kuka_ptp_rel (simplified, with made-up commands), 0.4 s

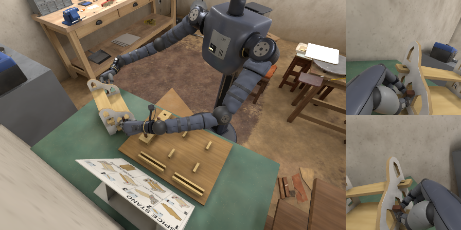R joints 33 40 -23 53 129 -44 -33, 663 -335 916, 28 84 -46, 94 -15 30, 0, tips 14 38 124, 16 56 125, 6 45 63, -10 43 57, -21 40 53. L joints 39 9 -38 59 90 -23 -4, 685 -39 915, 13 -88 -46, -96 0 -28, 0, tips 14 -37 124, 16 -56 126, 7 -44 67, -10 -40 59, -20 -38 55. Torso joints 725. Base. Camera 773 584 1653, -34 -53 -77, -83 55 -1

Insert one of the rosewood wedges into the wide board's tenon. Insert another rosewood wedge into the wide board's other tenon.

R: PTP_REL {A1 3.65, A2 1.23, A3 -4.84, A4 -1.32, A5 -3.19, A6 -0.16, A7 8.14}
L: PTP_REL {A1 2.99, A2 0.57, A3 -2.73, A4 -1.58, A5 -4.79, A6 -1.97, A7 10.79}
